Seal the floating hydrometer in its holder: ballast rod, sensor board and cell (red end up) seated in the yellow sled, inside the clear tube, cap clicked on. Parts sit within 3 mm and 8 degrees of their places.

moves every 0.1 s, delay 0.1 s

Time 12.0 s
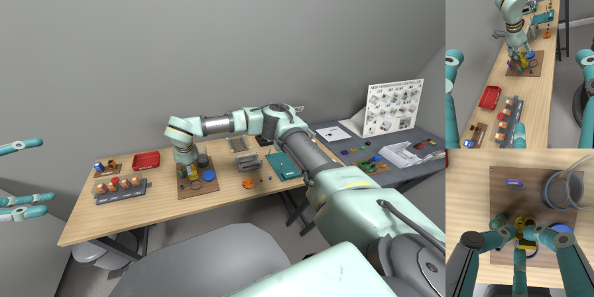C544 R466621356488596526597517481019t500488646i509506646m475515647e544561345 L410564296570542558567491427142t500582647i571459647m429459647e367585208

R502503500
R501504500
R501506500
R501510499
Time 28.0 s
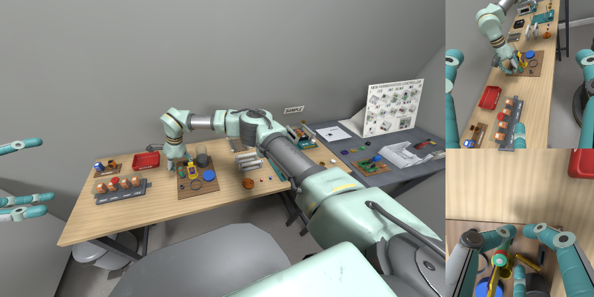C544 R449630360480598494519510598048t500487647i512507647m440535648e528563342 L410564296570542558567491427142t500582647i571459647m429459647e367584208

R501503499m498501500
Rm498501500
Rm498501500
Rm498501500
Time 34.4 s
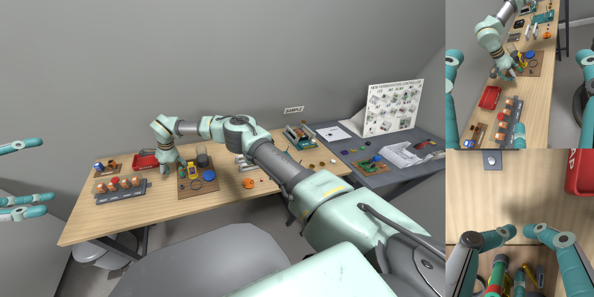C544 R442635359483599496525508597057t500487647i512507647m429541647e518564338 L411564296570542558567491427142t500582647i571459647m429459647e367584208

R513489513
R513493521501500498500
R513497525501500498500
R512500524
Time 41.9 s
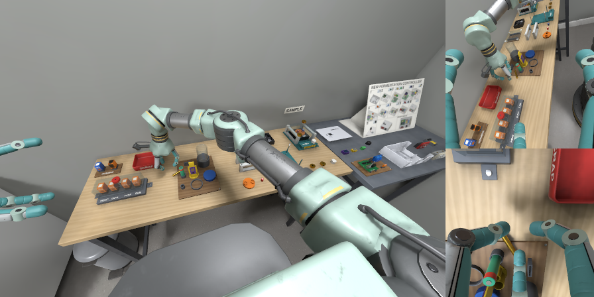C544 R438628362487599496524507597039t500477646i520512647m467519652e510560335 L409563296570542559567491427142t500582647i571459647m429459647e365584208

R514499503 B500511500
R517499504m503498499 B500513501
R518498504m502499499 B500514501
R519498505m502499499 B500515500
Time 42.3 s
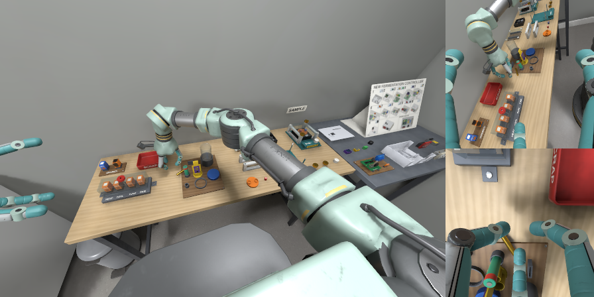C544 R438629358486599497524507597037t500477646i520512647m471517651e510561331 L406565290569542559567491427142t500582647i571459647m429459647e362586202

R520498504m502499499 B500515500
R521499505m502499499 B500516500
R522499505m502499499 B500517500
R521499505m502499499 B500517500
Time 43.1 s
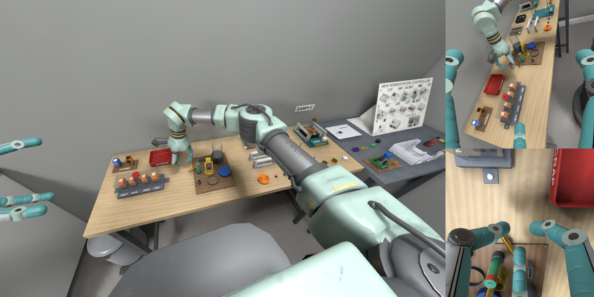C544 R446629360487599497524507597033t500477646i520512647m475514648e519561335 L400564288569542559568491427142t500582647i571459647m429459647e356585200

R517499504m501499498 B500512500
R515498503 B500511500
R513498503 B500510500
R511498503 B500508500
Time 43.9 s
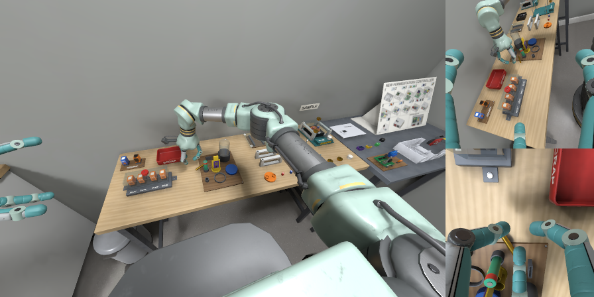C545 R462629366487599497525507597032t500477646i520512647m477513646e534561339 L408565292570542558566491426142t500582647i571459647m429459647e363586204

hold
hold
hold
R502499498502498498500
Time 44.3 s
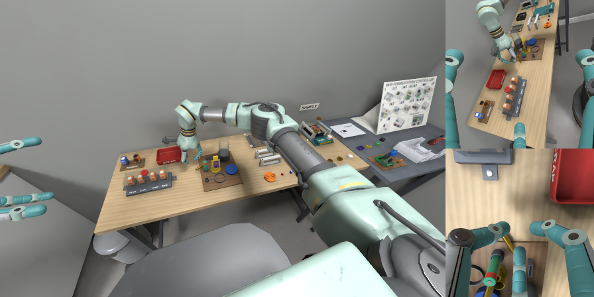C545 R462629366486599497525507597032t500477646i520512647m477513646e534561339 L408565292570542558567491426142t500582647i571459647m429459647e363586204

R504499497505496495500
R506500495510491490500
R507501493514486485500
R509503491517482479500
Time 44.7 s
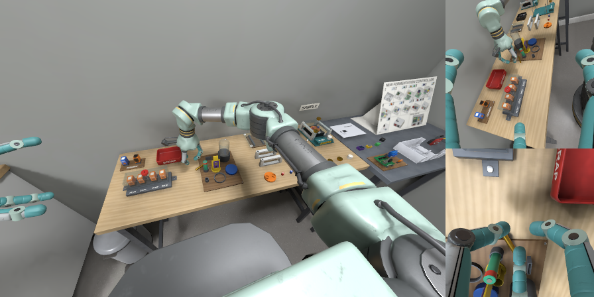C545 R463630365494600503519499598032t500477646i520512647m477513646e531558338 L408565292570542558567491426142t500582647i571459647m429459647e363586204

R510503490518479474500
R511504490518478471500
R512504490517479469500
R511505491514482471500
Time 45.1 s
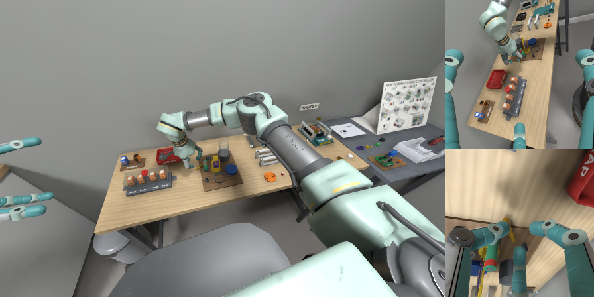C545 R467631363520595524492477597032t500477646i520512647m477513646e519551335 L407565292570542558566491426142t500582647i571459647m429459647e363586204

R510507493511485475500
R507510495508490482500
R505512497505494489500
R503509498502497495500
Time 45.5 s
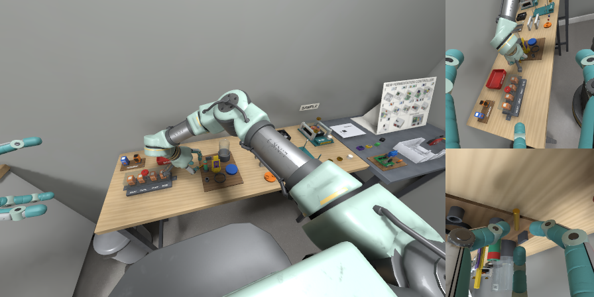C545 R470634361539583541468470590032t500477646i520512647m477513646e508551330 L408565292570542558566491426142t500582647i571459647m429459647e363586205

hold
hold
hold
R501499498500500500500
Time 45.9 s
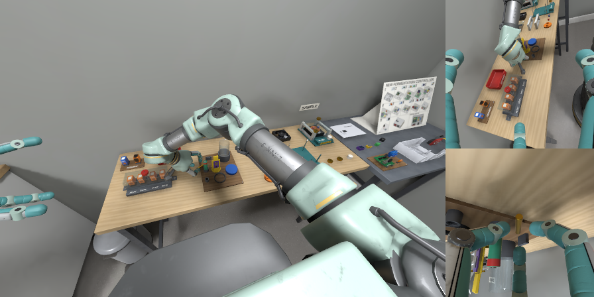C545 R470636361541581542466471589032t500477646i520512647m477513646e507551329 L408565292570542558567491426142t500582647i571459647m429459647e363586204

hold
R502500499
R502502499
R503505499
R502509499
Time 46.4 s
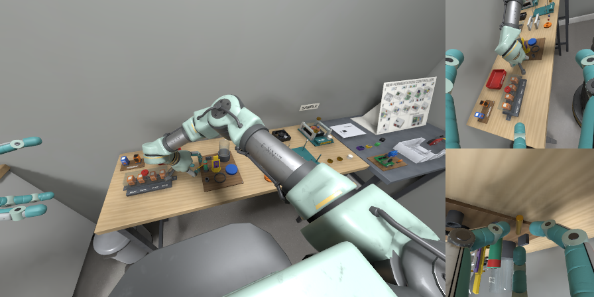C545 R470637361541581542466471589032t500477646i520512647m477513646e507552329 L408565292570542558567491426142t500582647i571459647m429459647e363586205

R502511499
R501509499
R501505500
hold
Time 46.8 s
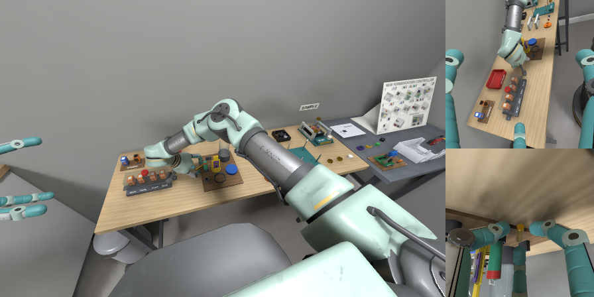C545 R470640361541581542466471589032t500478646i520512647m477513646e506555329 L408565292570542558567491426142t500582647i571459647m429459647e363586204

Rt500499501
Rt500498501
Rt500497502
hold
R503501500t500496502
hold
R504502501t500495502
hold
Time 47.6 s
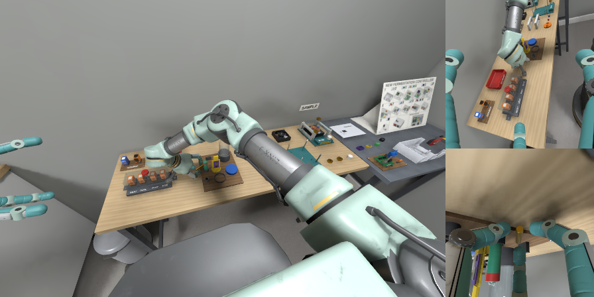C545 R470640361541581542466471589032t500478647i520512647m477513646e506555329 L408565292570542558567491426142t500582647i571459647m429459647e363586205

Rt500494501
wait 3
Rt500495502
Rt500505502i495497500
Rt500507502
hold
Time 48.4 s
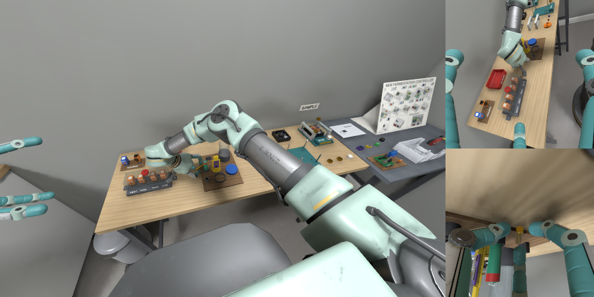C545 R470640361541581542466471589027t500481647i517510647m477513646e506555329 L408565292570542558566491426142t500582647i571459647m429459647e363586205

Rt500503501
hold
hold
hold
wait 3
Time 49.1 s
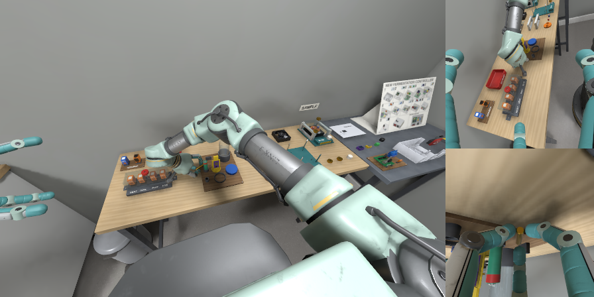C545 R470641361541581542466471589023t500485648i515509647m477513646e506555329 L408565292570542558567491426142t500582647i571459647m429459647e363586205

Rt500506499i495497500
Rt500509498
Rt500510497
Rt500507497i496496499
Rt500504498i494493498
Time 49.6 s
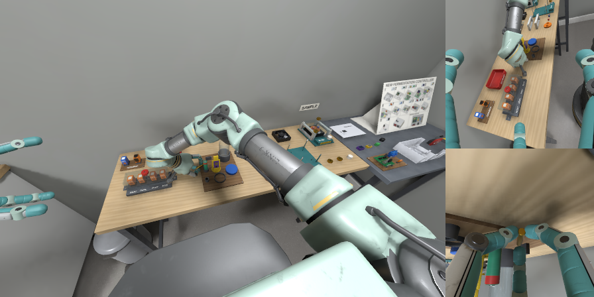C545 R471641361541581542466471589018t500491647i512509648m477513646e507555329 L408565292570542558567491426142t500582647i571459647m429459647e363586205

Rt500500497i493489496
Rt500498497i492487494
Rt500497498i491485493
R503499499500500499500t500498499i491486492
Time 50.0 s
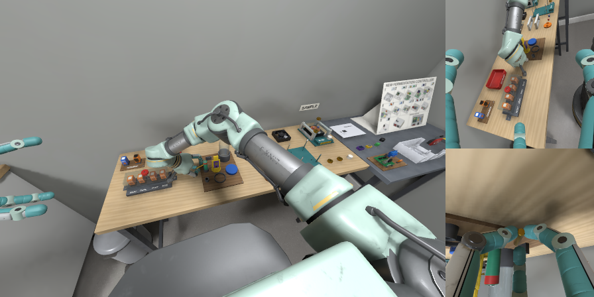C545 R471641361541581542466470589018t500487645i511506647m477513646e507555329 L408565292570542558566491426142t500582647i571459647m429459647e363586205

Rt500501501i491488492
hold
hold
Rt500507500i500506501
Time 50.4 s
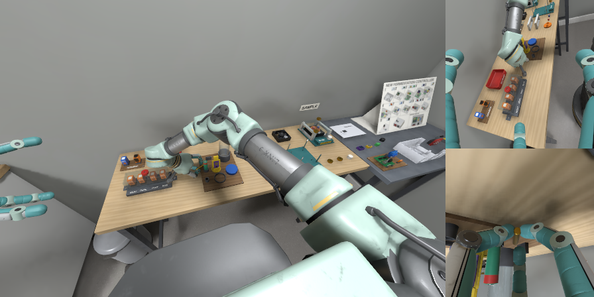C545 R470641361541581543465470589019t500484647i510503646m477513646e506555329 L408565292570542558567491426142t500582647i571459647m429459647e363586204

Rt500510499i500509501
R503498500t500513498i500510501
R502495501t500511497i499504500
R500488500t500505497i498496499
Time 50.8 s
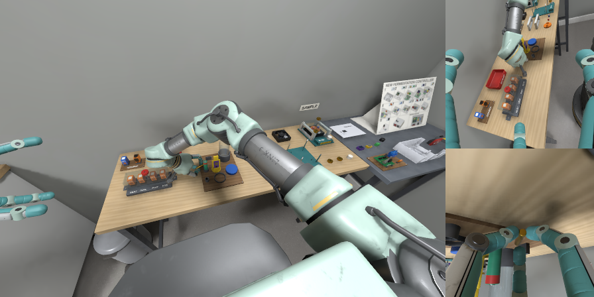C545 R471641361541581542466471589018t500494647i511514648m477513646e506555329 L408565292570542558566491426142t500582647i571459647m429459647e363586205

R500482499t500497498i497486498
R500476498t500490498i495479494e503487501
R501473499t500489498i492478492
R501472499t500488499i489480490
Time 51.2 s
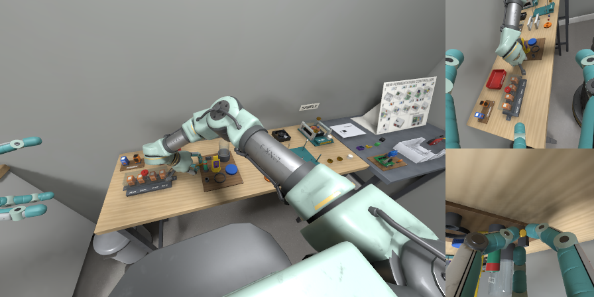C545 R470635361541581542466471589020t500486646i513503647m477513646e507551329 L408565292570542558567491426142t500582647i571459647m429459647e363586204

R501473499t500496500i487488490
R501476499t500505502i486498493
R502482499
R502488499i507513506
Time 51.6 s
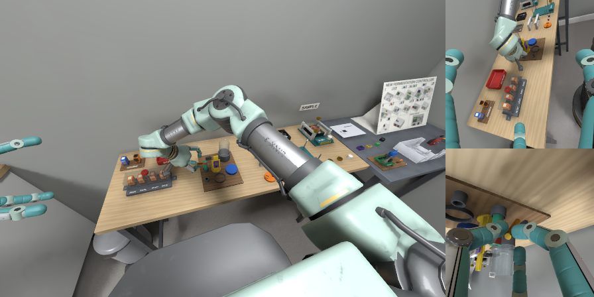C545 R470627361541581542466471589020t500480647i501493640m477513646e508544329 L408565292570542558566491426142t500582647i571459647m429459647e363586204

hold
Ri509509506
hold
hold
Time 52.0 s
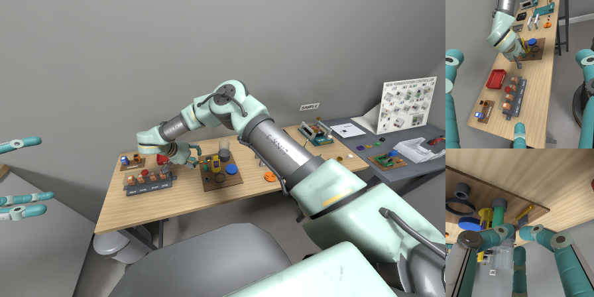C545 R470625361541581542466471589020t500483648i509505646m477513646e508543329 L408565292570542558567491426142t500582647i571459647m429459647e363586205

hold
hold
R501499500
hold
hold
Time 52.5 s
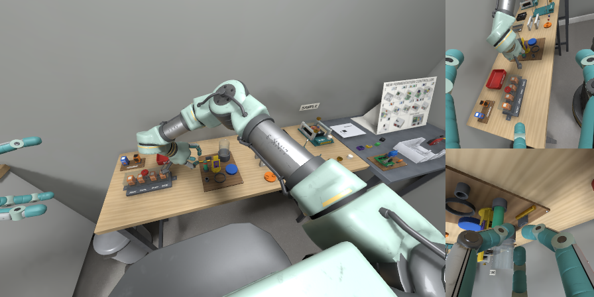C545 R470625361541581542466471589020t500483648i510506647m477513646e508543329 L408565292570542558567491426142t500582647i571459647m429459647e363586205

hold
R501499500501504503500
R502499501503509506500
R503498503506518512500
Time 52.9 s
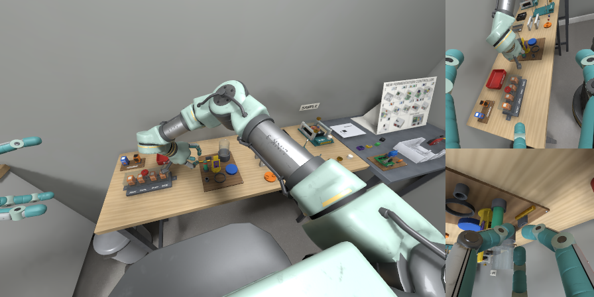C545 R470625362541581542470469590020t500483648i510506647m477513646e508544329 L408565292570542558567491426142t500582647i571459647m429459647e363586205

R503498504508527518500
R504497506511537524500
R504497507512544527500
R504497508512549527500e522515510
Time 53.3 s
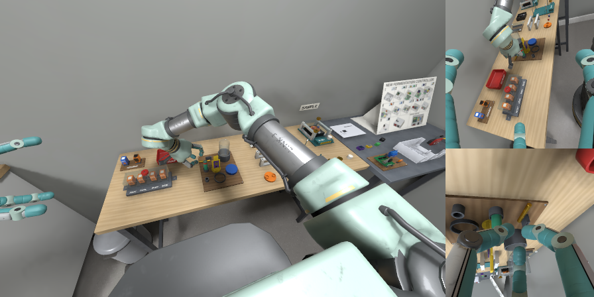C545 R471625363535586537513457589020t500483648i510506647m477513646e515546333 L408565292570542558566491426142t500582647i571459647m429459647e363586205

R504497508511551527500e522518510
R504497508510553526500e521519509
R504496508509554525500e520518508
R505497508508555524500
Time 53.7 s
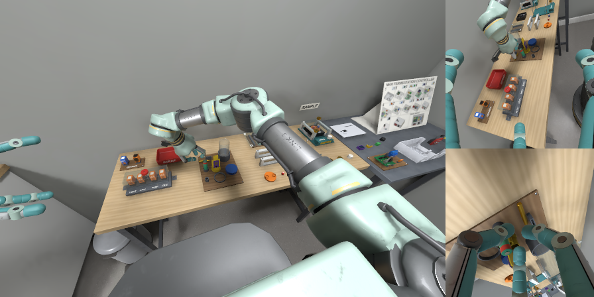C545 R471624366528592528573461557020t500483648i510506647m477513646e522551336 L408564292570542558567491426142t500582647i571459647m429459647e363585204

R505498508506555523500
R505498509505555521500
R504497509504556520500
R504497508503557518500
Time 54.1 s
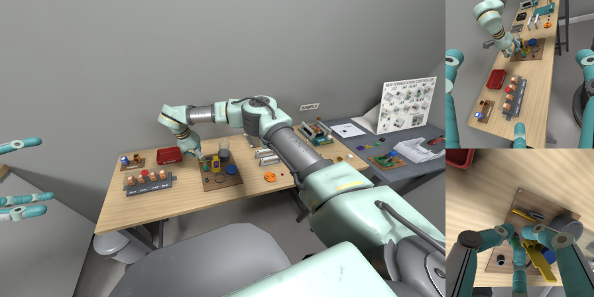C545 R472624369519596519598482497020t500483648i510506647m477513646e528557338 L408565292570542558566491426142t500582647i571459647m429459647e363586204

R504497508501557517500
R504497508500557515500e507520500
R505498508499557514500e507519500
R505499508497557513500e506520499
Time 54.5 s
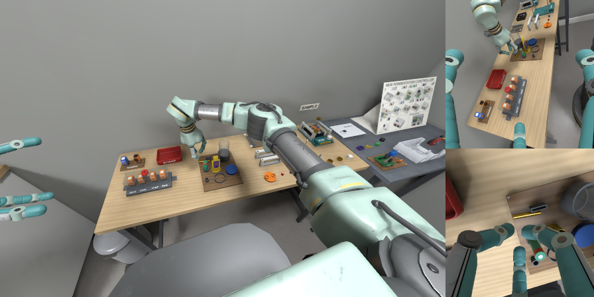C545 R473624372510599510577499436020t500483648i510506647m477513646e532563338 L408565292570542558567491426142t500582647i571459647m429459647e363586204

R505501508496556511500
R504507507496549509500
R503515505496540506500
R502519502497527504500e498513497
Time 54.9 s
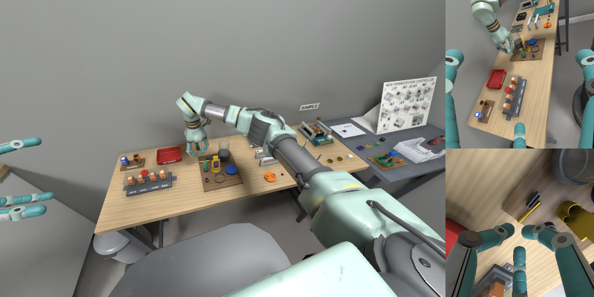C545 R473626374502600502528501404020t500483648i510506647m477513646e534568338 L408565292570542558567491426142t500582647i571459647m429459647e363586204

R502516501498516503500
R502510500
hold
hold
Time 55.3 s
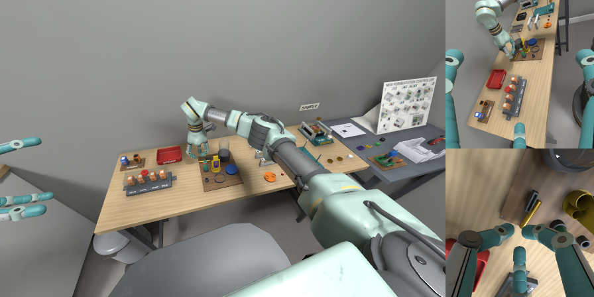C545 R474631375499600500514500401020t500483648i510506647m477513646e534571337 L408565292570542558567491426142t500582647i571459647m429459647e363586204

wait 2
Rt500491503i509505503m493504503
Rt500469506i529517507m478513505
Rt500450503i548528504m463522503
Rt500450496i550529496m461523497
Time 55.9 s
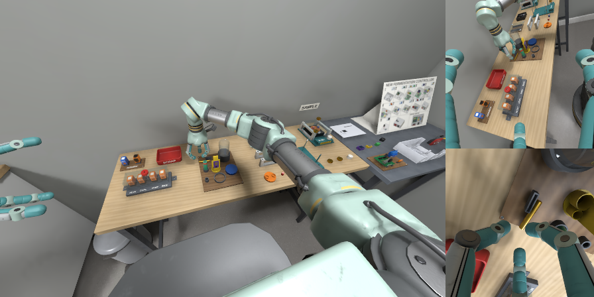C545 R474631375499600500514500401058t500463653i527516653m463521651e534571337 L408565292570542558566491426142t500582647i571459647m429459647e363586204

Rt500464493i535520493m473516495
hold
hold
hold
